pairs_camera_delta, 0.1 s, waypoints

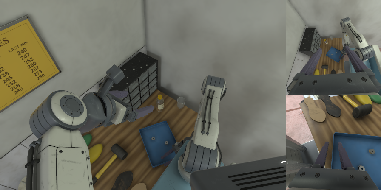R 125 382 1006, -64 64 43, -32 -73 60, 32. L -18 17 488, 46 -7 89, 81 45 -38, 80. Camera 1087, -6 -62 -78

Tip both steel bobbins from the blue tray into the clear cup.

R: position x=+0 y=+19 z=+21 rotation rx=+0.1 ry=+0.2 rz=-0.1 | L: position x=+0 y=+1 z=+1
